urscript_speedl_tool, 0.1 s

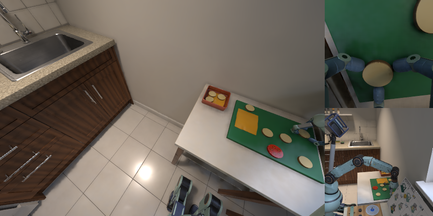R 677 503 197, 0 100 -1, -33 1 94, 47, tips 0 -32 133, 27 16 132, -27 16 132. Base. Camera 514, 0 82 57, 100 0 0

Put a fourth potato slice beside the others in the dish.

speedl(in_tool([0.000, 0.000, 0.000, 0.00, 0.00, 0.00]), a=5)
rq_move(172)
set_thumb([0.000, 0.016, -0.006])
set_index([-0.007, -0.011, -0.005])
set_middle([0.014, -0.011, -0.009])
set_base([0.000, 0.000, 0.00])
